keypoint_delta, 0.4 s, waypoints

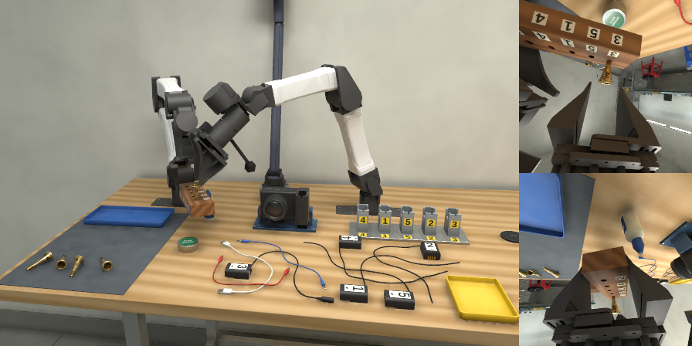R -216 439 1185, 13 91 -40, 94 1 33, 60. L -160 360 1054, -71 63 -32, 38 -4 -93, 46. Camera 541, -1 31 95, 100 3 0

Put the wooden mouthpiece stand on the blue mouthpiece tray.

R500500504503500505486499491 L553472494497501507501500499
